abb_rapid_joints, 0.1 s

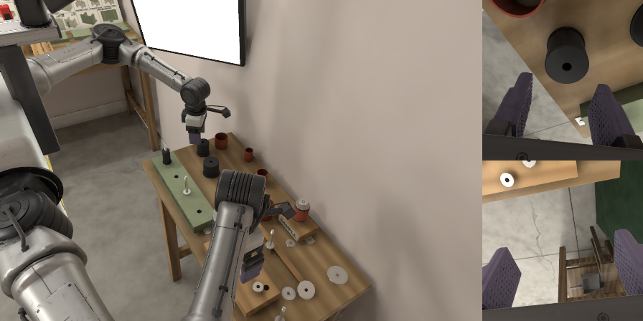R joints 102 84 -89 130 99 -99 47, 350 -390 249, 0 0 -100, 0 -100 0, 94. L joints 89 36 -104 97 87 -75 23, 540 170 81, 0 0 -100, -62 -78 0, 57. Torso joints 272. Base. Camera 131 -699 842, 42 61 -67, 85 -53 6
T_ROB_R: MoveAbsJ [102.5,84.0,-89.4,130.2,99.4,-99.0,47.0], vmax, fine, tool0;
T_ROB_R: g_MoveTo 94.0;
T_ROB_L: MoveAbsJ [89.1,36.0,-104.3,96.8,87.3,-75.4,23.0], vmax, fine, tool0;
T_ROB_L: g_MoveTo 56.8;
Set_torso [272.2];
Set_base [0.0,0.0,0.0];

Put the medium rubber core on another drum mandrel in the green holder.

T_ROB_L: MoveAbsJ [88.9,35.7,-104.3,96.3,87.3,-75.3,22.9], vmax, fine, tool0;
Set_base [-0.1,0.0,0.0];
